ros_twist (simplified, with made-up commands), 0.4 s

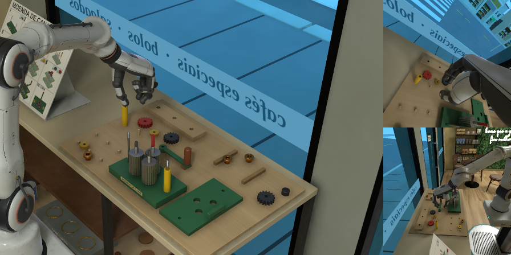R 609 199 174, 0 -2 -100, 99 -17 0, 32, tips 21 40 177, 33 93 178, 9 93 178, -14 58 94, -31 56 84. Base. Camera -379 -1063 1176, 58 58 -57, 73 -68 5

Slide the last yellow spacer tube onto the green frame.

twist: {linear: {x: 0.065, y: 0.179, z: -0.062}, angular: {x: 0.03, y: 0.02, z: 0.36}}
gripper: {position: 0.032}
thumb: {thumb_x: 0.000, thumb_y: 0.000, thumb_z: 0.000}
index: {index_x: 0.000, index_y: 0.000, index_z: 0.000}
middle: {middle_x: 0.000, middle_y: 0.000, middle_z: 0.000}
ring: {ring_x: 0.000, ring_y: 0.000, ring_z: 0.000}
little: {little_x: 0.000, little_y: 0.000, little_z: 0.000}
cmd_vel: {linear: {x: 0.000, y: 0.000}, angular: {z: 0.000}}
